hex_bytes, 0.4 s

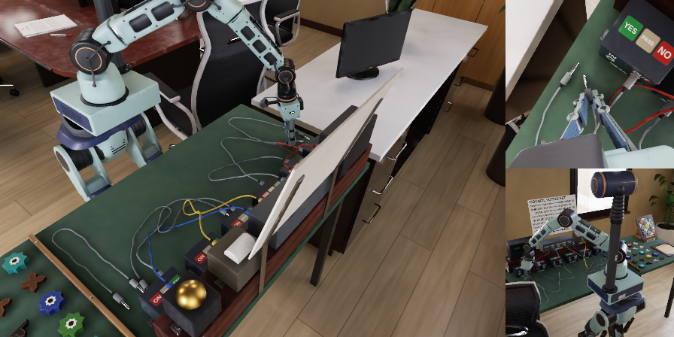R 169 810 1064, 17 98 4, 20 0 -98, 13. Base. Camera 833, 2 67 74, 100 -3 0

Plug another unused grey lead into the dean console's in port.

80B7F67BC7D07FF918FFF800800800
